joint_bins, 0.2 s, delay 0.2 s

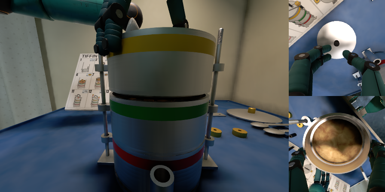R joints 138 38 -80 106 -63 85 128, 352 54 188, 1 0 -100, -86 52 -1, 126, tips 0 -77 144, 12 76 145, -12 76 145. L joints 114 64 -82 102 -79 85 -53, 504 161 83, 0 0 -100, -42 -91 0, 24, tips 0 21 145, 12 -20 147, -12 -20 146. Torso joints 415. Base. Head 16 11. Camera 190 26 151, 94 28 -18, 28 -96 0

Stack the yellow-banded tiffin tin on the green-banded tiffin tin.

128 128 128 128 128 128 128 245 128 128 128 128 128 128 128 128 128 128 128 128 128 128 128 128 48 128 128 128 128 128 128 128 128 128 128 128 128 128 128 128
